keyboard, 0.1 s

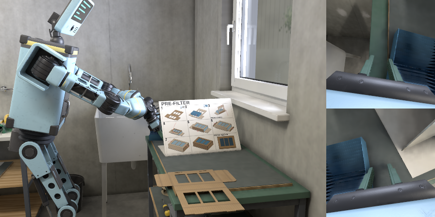R 1 494 1777, 52 85 -1, -1 0 -100, 39. L 1 490 1966, 53 84 0, 0 1 -100, 39. Base. Camera 1294, 0 17 98, 100 1 0

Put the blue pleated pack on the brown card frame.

R> a1 r10 s1 L> a1 r10 w1
